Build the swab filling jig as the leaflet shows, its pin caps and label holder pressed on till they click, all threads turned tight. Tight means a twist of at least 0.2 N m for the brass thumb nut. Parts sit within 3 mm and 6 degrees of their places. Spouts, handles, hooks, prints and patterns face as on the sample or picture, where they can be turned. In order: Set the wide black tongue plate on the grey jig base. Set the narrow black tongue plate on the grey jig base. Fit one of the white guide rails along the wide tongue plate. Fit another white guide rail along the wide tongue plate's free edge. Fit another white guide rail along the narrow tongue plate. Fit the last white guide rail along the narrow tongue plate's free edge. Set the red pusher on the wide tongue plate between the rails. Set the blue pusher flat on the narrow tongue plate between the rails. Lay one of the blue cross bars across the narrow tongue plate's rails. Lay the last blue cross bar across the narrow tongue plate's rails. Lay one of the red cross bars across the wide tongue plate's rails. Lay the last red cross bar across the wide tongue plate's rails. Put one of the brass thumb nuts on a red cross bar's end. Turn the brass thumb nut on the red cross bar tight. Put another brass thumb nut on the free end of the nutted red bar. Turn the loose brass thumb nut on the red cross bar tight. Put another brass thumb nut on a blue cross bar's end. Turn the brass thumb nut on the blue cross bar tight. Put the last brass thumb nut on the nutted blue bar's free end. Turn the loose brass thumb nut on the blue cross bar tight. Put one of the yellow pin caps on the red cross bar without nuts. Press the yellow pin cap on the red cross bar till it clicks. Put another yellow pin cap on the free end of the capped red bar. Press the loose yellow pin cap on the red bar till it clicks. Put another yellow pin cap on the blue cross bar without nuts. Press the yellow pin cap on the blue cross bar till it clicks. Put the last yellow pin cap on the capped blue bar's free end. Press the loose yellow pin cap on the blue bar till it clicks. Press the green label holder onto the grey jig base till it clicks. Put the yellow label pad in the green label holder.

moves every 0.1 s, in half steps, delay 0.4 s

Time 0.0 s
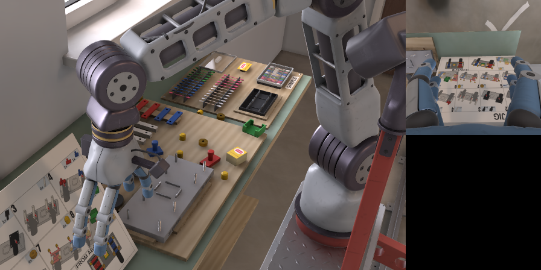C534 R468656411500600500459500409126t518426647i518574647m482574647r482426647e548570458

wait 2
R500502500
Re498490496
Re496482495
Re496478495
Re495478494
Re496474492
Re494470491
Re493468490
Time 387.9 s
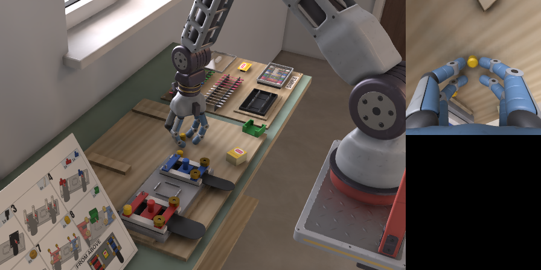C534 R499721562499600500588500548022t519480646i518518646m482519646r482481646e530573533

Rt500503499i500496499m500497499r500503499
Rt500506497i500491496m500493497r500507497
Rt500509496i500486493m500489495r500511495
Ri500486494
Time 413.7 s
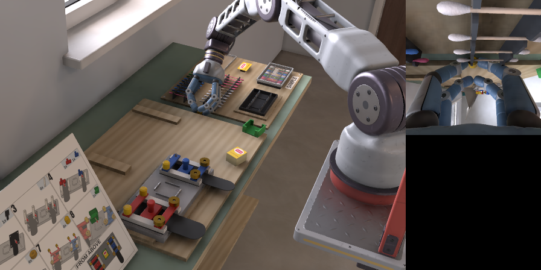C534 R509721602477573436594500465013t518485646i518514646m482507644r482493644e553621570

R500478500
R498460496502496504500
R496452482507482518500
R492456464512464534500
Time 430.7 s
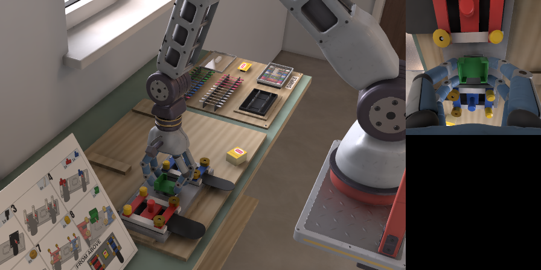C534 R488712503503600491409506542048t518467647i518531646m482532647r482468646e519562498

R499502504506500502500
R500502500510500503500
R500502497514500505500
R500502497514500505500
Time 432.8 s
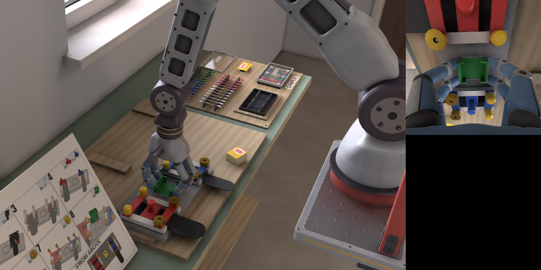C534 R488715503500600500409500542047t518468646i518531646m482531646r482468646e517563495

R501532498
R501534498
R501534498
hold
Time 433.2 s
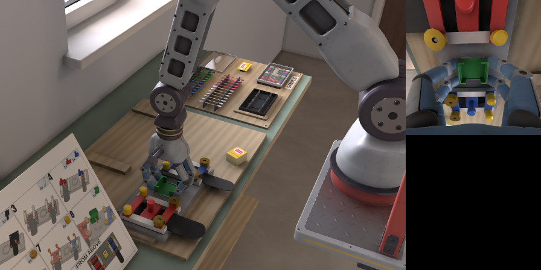C534 R487716504500600500409500542046t518468646i518530645m482530645r482468645e517563495

hold
R501522498
R501510498
R501502498
R501494498
R501494498
hold
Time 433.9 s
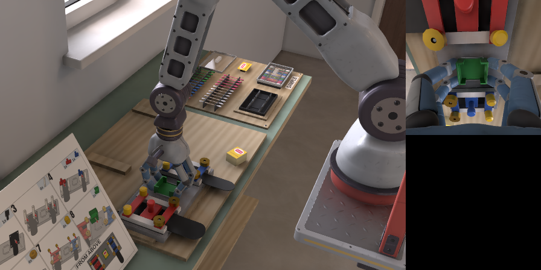C534 R487716504500600500409500542046t518467646i518530644m482530645r482467645e517564495

Ri500474493m500474492r500526493
hold
R500500500
hold
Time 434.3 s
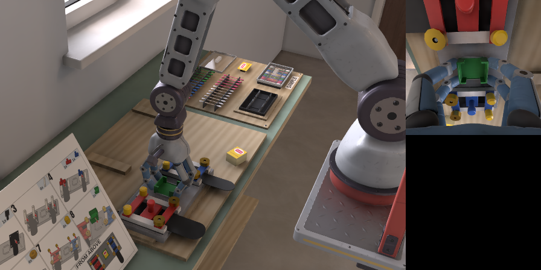C534 R488716503500600500409500542047t518468646i518531645m482531646r482468646e517563495

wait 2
Rt500515496i500478494m500478494r500522494
R500498500t500506498i500490498m500490498r500510498
R500496500t500499500i500500501m500500501r500500501
Ri500501500m500501500r500499500
R501496498
Rt500499500i500500499m500500499r500500499
Rt500498500i500501500m500501500r500498500
Rt500494500i500506500m500506500r500494500
Ri500508500m500508500
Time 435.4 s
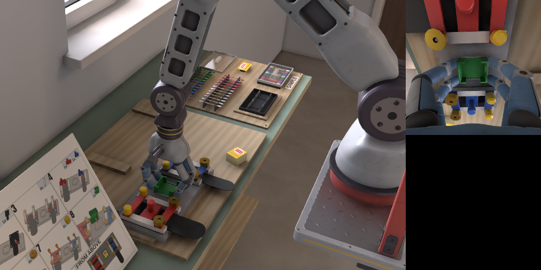C534 R488715503500600500409500542050t518466646i518532646m482533647r482466646e517563495

Ri500506500m500506500
hold
hold
Ri500500501r500499501
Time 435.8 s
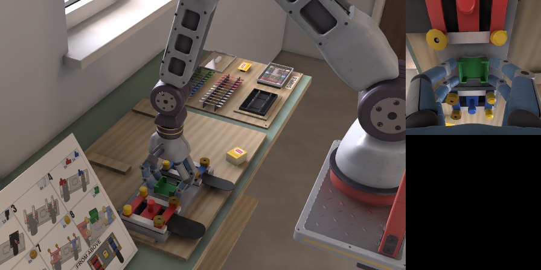C534 R488715503500600500409500542055t518463646i518535646m482535646r482464646e518562495

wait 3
R500480500
R500460503t500502501i500498500m500498501r500502500
R508452509500502500500t500505501i500495500m500495501r500505500
R521460518500506500500t500505500m500495500
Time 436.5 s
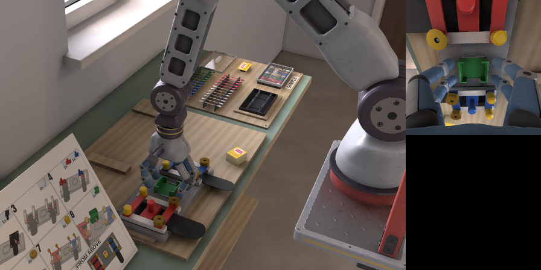C534 R488715503500600500409500542064t518460646i518540647m482541646r482459647e518562495

R544466538500510500500t500505500i500495500m500495500r500505500
R562472557500514500500t500505500i500495500m500495500r500505500
R576480569500518500500t500501500i500499500m500499500r500501500
R582488574500520500500t500506499i500491499m500492499r500509499
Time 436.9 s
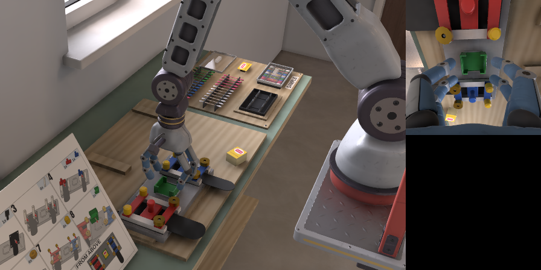C534 R489708505500600500410500543058t518463647i518538647m482538647r482462647e522558494

R584496575500520500500t500501500i500498500m500498500r500502500
R584500575501520498500t500505499i500494499m500494499r500506499
R582506577501520498500t500499500i500501500m500501500r500499500
R582510574501520498500
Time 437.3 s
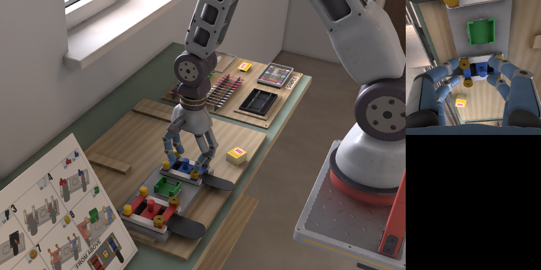C534 R502702516499600500415500552050t518468647i518534647m482534647r482466647e532551500

R577518570500520500500
R569524562500518500500
R551530548501512498500
R531530528501506498500
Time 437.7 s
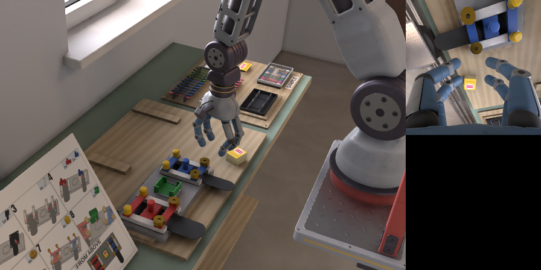C534 R519703532499600500423500564042t518471646i518529646m482529646r482471646e541549512

R515520514
hold
R500500500
hold
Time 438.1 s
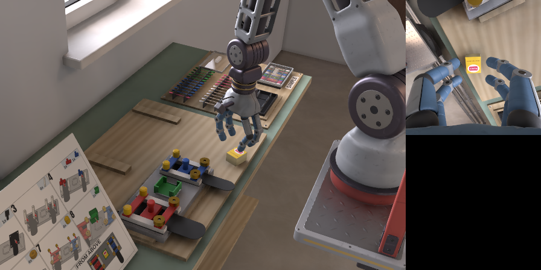C534 R532708544500600500430500572045t518470646i518530646m482531646r482469646e548552525

R500502500
R498512499500498500500
R497522498500496500500
R497528498
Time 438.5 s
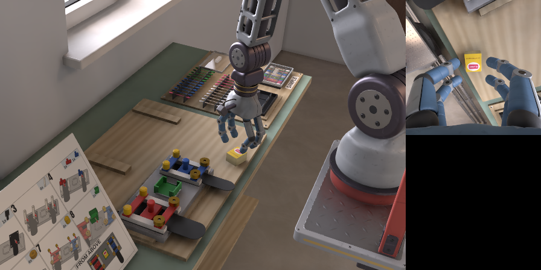C534 R533709545500600500431500572045t518470646i518530646m482531646r482469646e548554528

R498530499t500501500i500498500m500499500r500501500
R498530499
R500526500t500504499i500493499m500494499r500507499
R500516500t500501500i500499500m500499500r500501500
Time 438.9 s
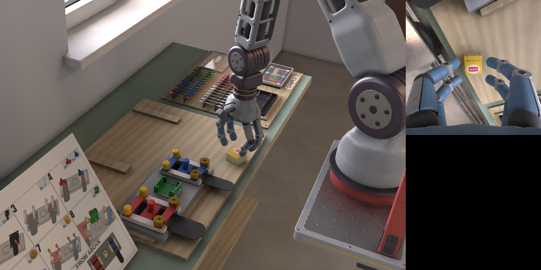C534 R533712544500600500429500571045t518470646i518530646m482531646r482469646e546556529

Ri500499500m500499500r500501500
Rt500504499i500495499m500495499r500505499
Rt500501500i500499500m500500501r500501500
Rt500503501i500497501m500497501r500503501
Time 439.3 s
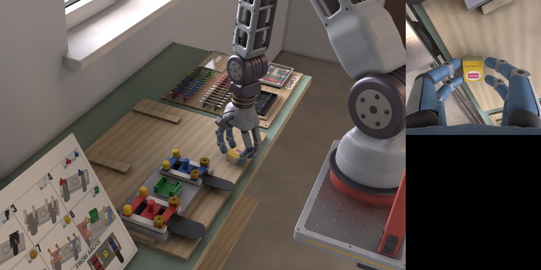C534 R533718544500600500429500571038t518472646i518526646m482528646r482473646e543561532

Rt500503501i500501501m500497501r500499501
Rt500504500m500495500
Rt500502499i500496499m500497499r500504499
Rt500505498i500489497m500492497r500509497
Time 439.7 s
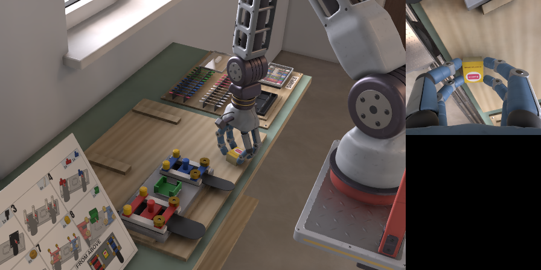C534 R533719544500600500429500571035t518473646i518525646m482526646r482475646e542562533

Rt500506498i500487496m500491497r500511497
Ri500489497
Ri500490497
hold
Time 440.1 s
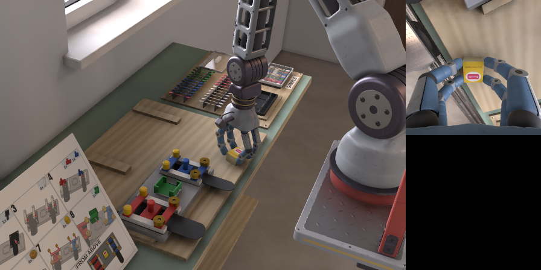C534 R533718544500600500429500571033t518475646i518525647m482524647r482475647e542562533

hold
R498478499500498500500
R495456496500494500500
R482442484500476500500
R464444468500456500500
R446450449500432500500
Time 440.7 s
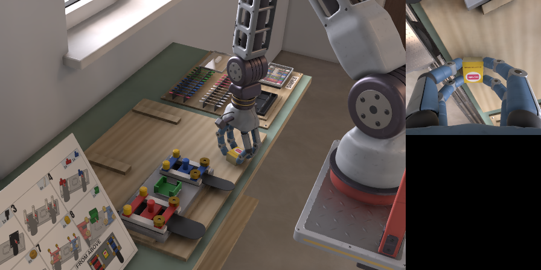C534 R533719544500600500429500571032t518475646i518523646m482523646r482476646e542562533

R434462438500418500500
R426474432500410500500
R426480432500408500500
R427488430500408500500
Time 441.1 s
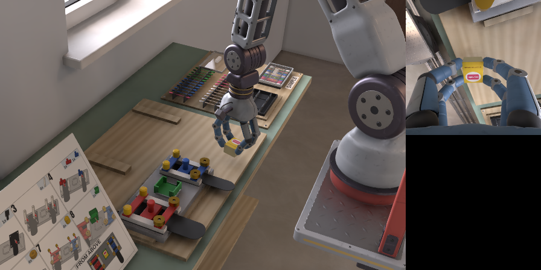C534 R529708541500600500419500558032t518475646i518523646m482523646r482476646e545553524

R426492432500408500500
R424498431498408499500
R426504432498410499500
R431510436499414502500
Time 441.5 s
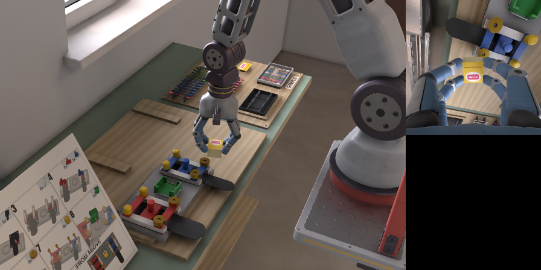C534 R514702528500600500400500500032t518476646i518523646m482523646r482476646e540549510

R438514443499422502500
R451520456500440500500
R467526470500458500500
R485518484499478502500
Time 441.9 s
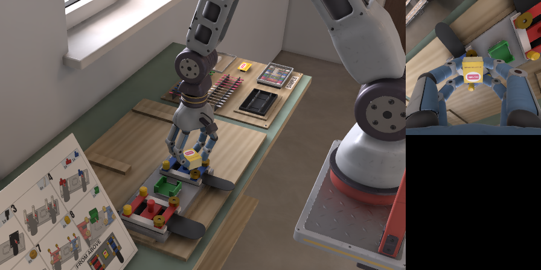C534 R499701513501600500421501439032t518476646i518523646m482523646r482476646e532551499

hold
hold
hold
hold
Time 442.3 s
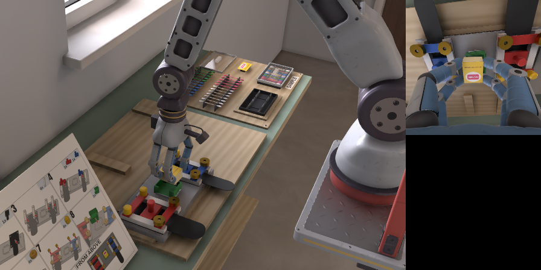C534 R489705504501600500455501411032t518476646i518523646m482523646r482476646e524555493

R499502502
R499506502
R500508500
R500510500
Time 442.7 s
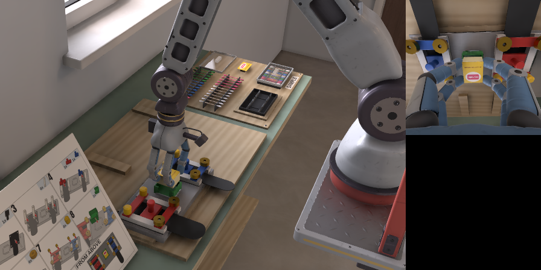C534 R488706503500600500458500409032t518476646i518523646m482523646r482476646e524556493

R500510500
R500510500
R500510500
R500510500
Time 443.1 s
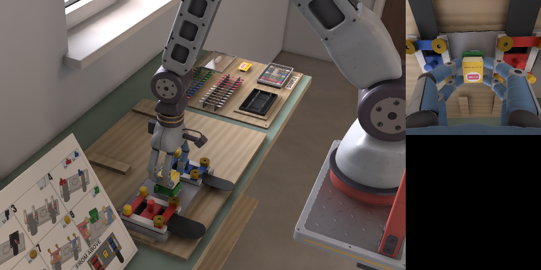C534 R488707503500600500458500409032t518476646i518523646m482523646r482476646e523556493

R500510500
R500510500
R500508500
hold
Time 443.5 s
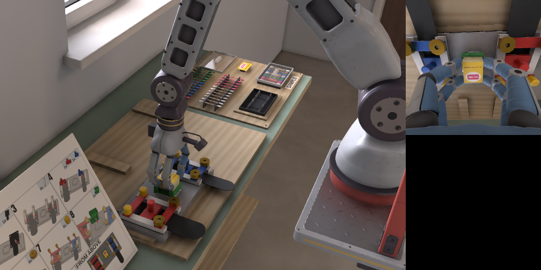C534 R488709503500600500458500409032t518476646i518523646m482523646r482476646e521558493

hold
Rt500505499i500493498m500494499r500507499
Rt500502500i500497500m500498500r500502500
Rt500499500i500501500m500501500r500499500
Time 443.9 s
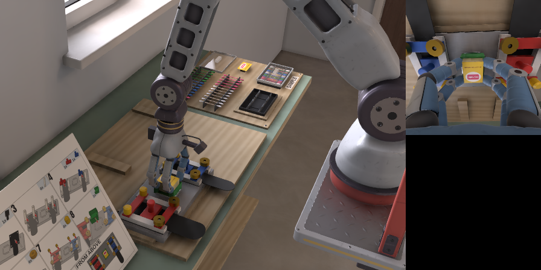C534 R488711503500600500458500409032t518476646i518523646m482523646r482476646e520560494

hold
Rt500499500i500501500m500501500
Rt500499500m500501500r500499500
Rt500497500i500503500m500503500r500497500
Rt500495500i500506500m500506500r500494500
Ri500506500r500495500
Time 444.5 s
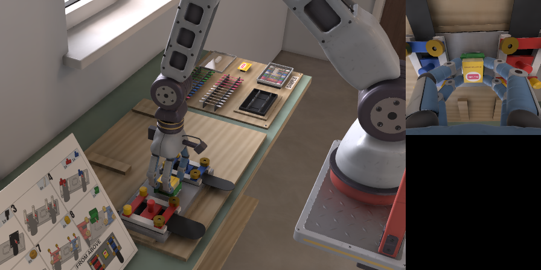C534 R488711503500600500458500409034t518474647i518525647m482525646r482474647e520559494

Rt500497500m500504500
hold
Ri500501500
hold
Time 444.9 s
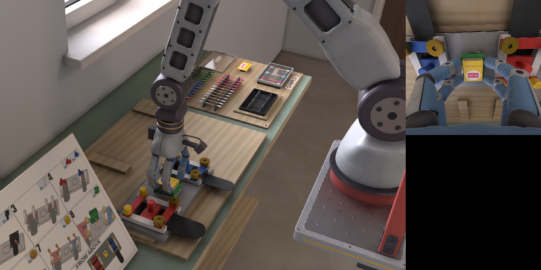C534 R488711503500600500458500409040t518471647i518528647m482528646r482471647e520559494

hold
hold
R500498500
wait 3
R500476500t500497500i500504500m500504500r500496500
R500450500t500493500i500507500m500507500r500493500
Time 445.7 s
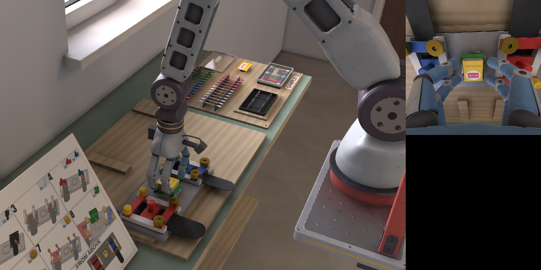C534 R488711503500600500458500409047t518468647i518532647m482532647r482468647e520559494

R500424500t500490500i500510500m500510500r500490500
R500418500t500489500i500511500m500511500r500489500
R500414500t500489500i500512500m500512500r500488500
R500422500t500489500i500512500m500512500r500488500
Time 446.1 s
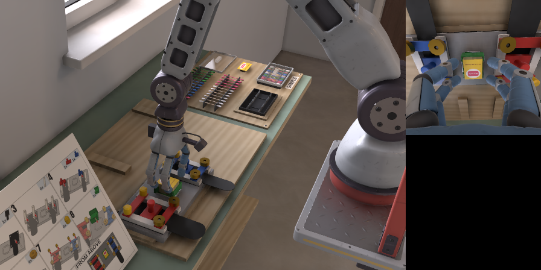C534 R488708503500600500458500409050t518467647i518533647m482533646r482467647e521558493

R500436500t500489500i500512500m500512500r500488500
R500454500t500491500i500510500m500510500r500490500
R500476500
hold
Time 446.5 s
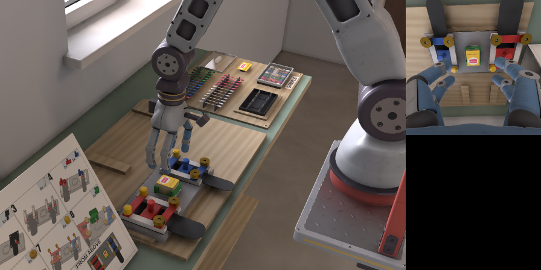C534 R488691503500600500458500409077t518453647i518546647m482546647r482454647e533548490

hold
hold
hold
hold
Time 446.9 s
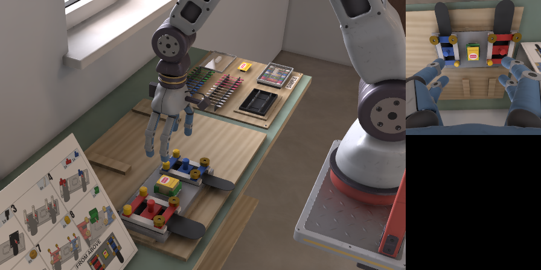C534 R488683503500600500458500409099t518443647i518557647m482557647r482442647e541542488

hold
hold
hold
hold
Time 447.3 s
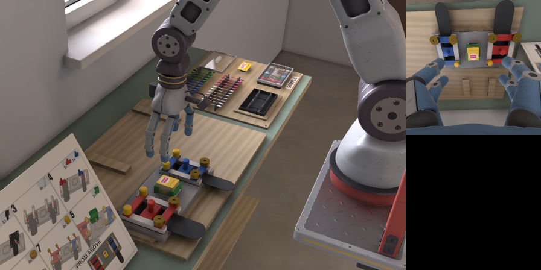C534 R488683503500600500458500409099t518442647i518558647m482558647r482442647e541542488

hold
hold
hold
hold
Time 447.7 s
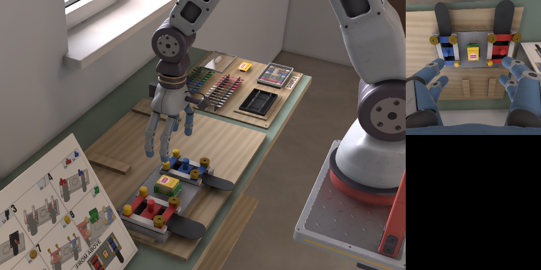C534 R488683503500600500458500409099t518442647i518558647m482558647r482442647e541542488

done
